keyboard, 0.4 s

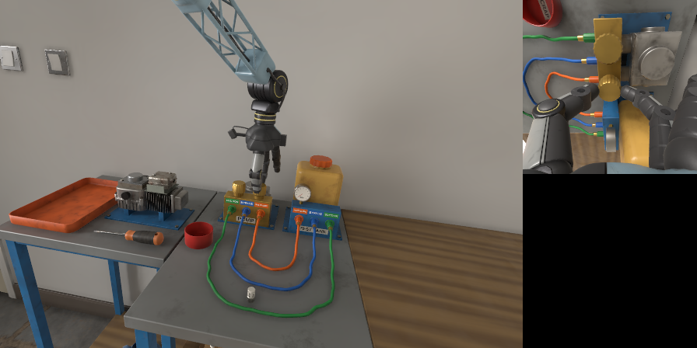R 20 314 761, 0 100 -1, 24 1 97, 32, tips 0 -29 175, 30 119 162, 0 27 178, -30 119 162. Camera 457, 3 35 94, 100 -8 0

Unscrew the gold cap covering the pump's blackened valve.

> f1 q39 x16 index 0 -10 7 ring 0 -8 5
